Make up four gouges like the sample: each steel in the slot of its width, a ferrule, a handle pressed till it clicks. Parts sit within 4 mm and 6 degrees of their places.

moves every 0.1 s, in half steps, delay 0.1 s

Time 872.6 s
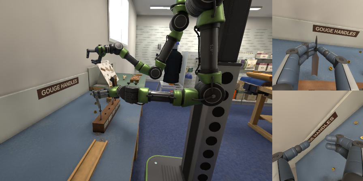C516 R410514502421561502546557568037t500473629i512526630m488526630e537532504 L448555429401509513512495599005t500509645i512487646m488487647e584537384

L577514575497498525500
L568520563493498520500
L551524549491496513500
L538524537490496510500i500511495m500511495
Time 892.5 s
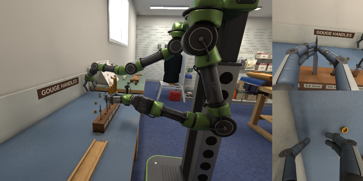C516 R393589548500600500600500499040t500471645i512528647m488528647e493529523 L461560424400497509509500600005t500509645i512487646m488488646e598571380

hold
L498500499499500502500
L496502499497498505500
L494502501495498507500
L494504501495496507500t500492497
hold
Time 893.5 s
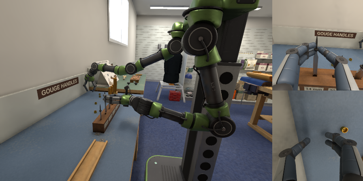C516 R393589548500600500600500499040t500471645i512528647m488528647e493529523 L459561424400494508508503600005t500510645i512488646m488488646e597571380

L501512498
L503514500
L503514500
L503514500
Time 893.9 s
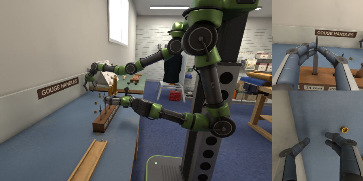C516 R393589548500600500600500499040t500471645i512528647m488528647e493529523 L459563424400494508507503600005t500510645i512488646m488488646e597571380

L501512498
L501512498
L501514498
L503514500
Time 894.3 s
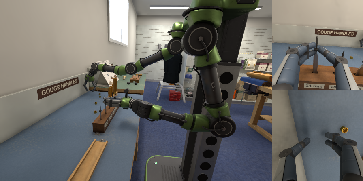C516 R393589548500600500600500499040t500471645i512528647m488528647e493529523 L459566424400494508507503600005t500510645i512488646m488488646e597571380

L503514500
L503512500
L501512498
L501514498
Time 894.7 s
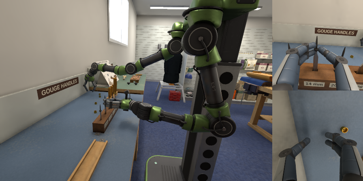C516 R393589548500600500600500499040t500471645i512528647m488528647e493529523 L459568424400494508507503600005t500510645i512488646m488488646e597571380

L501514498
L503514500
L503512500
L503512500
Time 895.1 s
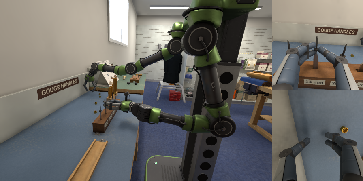C516 R393589548500600500600500499040t500471645i512528647m488528647e493529523 L459570424400494508507503600005t500510645i512488646m488488646e597571380

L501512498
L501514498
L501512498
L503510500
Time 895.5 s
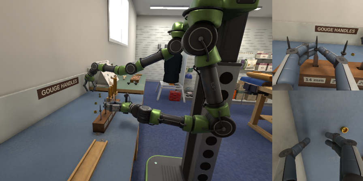C516 R393589548500600500600500499040t500471645i512528647m488528647e493529523 L459573424400494508507503600005t500510645i512488646m488488646e597571380

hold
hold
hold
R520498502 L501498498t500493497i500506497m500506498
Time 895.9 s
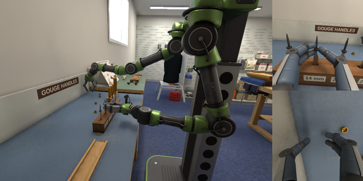C516 R393589548500600500600500499040t500471645i512528647m488528647e493529523 L459574424400494508507503600005t500510645i512488646m488488646e597571380

R540496506 Lt500498499i500502499m500502499
R562494510 Lt500501500i500499500m500499500
R571488511 L506498499t500502500i500498500m500498500
R577490509 L526500499501502498500t500503500i500496500m500497500
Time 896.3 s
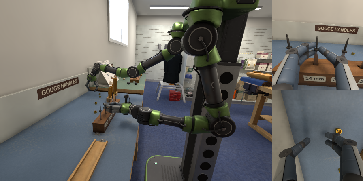C516 R400588549499600500600501499040t500471645i512528647m488528647e500540523 L459574424400494508507503600008t500512646i512486646m488487646e597571380

R577492506500500497500 L548502498502502497500t500504500i500496500m500496500
R569502500 L556504501508506486500t500514500i500488500m500488500
R556506498 L551504504513510475500t500515500i500488500m500487500
R536508498 L542502510517512466500
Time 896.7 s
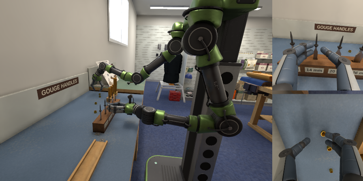C516 R413588550500600500600500499040t500471645i512528647m488528647e509550522 L468574424401502511511497599032t500525646i512475646m488476646e604568378

R517504500500502500500 L537504514517512458500
R507502500 L537504517516512457500
L537502517516512457500t500501500
L536502516515510459500
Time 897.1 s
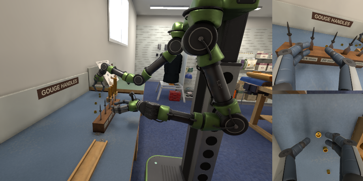C516 R414589550500600500600500498040t500471645i512528647m488528647e511552521 L473575427404521518516486598039t500528646i512472646m488472646e607566377

L534502514514510460500
L528500513512508467500
L522500511509506474500
L514498508
